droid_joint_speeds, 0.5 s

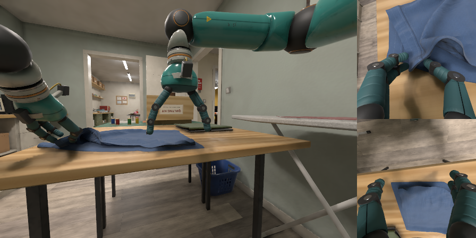R joints 126 66 -76 115 -75 90 172, 455 -120 73, -1 0 -100, 8 100 0, 126, tips 0 -75 145, 12 73 146, -12 73 147. L joints 140 73 -115 123 -129 58 -12, 601 186 36, 67 0 -74, -23 -95 -21, 29, tips 0 23 145, 12 -23 147, -12 -23 147. Torso joints 322. Base. Camera 175 -27 110, 95 -30 -6, -30 -95 0

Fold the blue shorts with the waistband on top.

[0.00, 0.00, 0.00, 0.00, 0.00, 0.00, 0.00, 0.00, 0.000, 0.000, 0.000, 0.000, 0.000, 0.000, 0.000, 0.000, 0.000, 0.10, -0.04, -0.12, -0.01, 0.01, -0.04, -0.44, 0.90, 0.000, -0.016, -0.001, 0.000, 0.015, -0.001, 0.000, 0.012, -0.001, 0.000, 0.000, 0.000, 0.000]
